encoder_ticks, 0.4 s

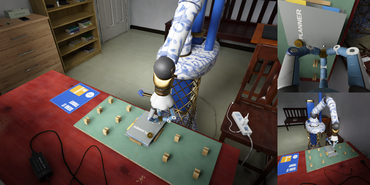R joints -30 47 -23 96 25 43 -161, 542 120 822, 0 0 -100, -91 41 0, 18, tips 0 -18 132, 14 8 132, -14 8 132. Torso joints 522. Base. Camera 1037 323 1377, -67 -42 -61, -52 86 -2
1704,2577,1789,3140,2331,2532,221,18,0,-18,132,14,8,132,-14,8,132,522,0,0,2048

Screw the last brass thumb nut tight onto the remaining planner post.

1748,2566,1843,3148,2277,2514,178,3,0,-13,129,7,3,127,-8,4,128,522,0,0,2048
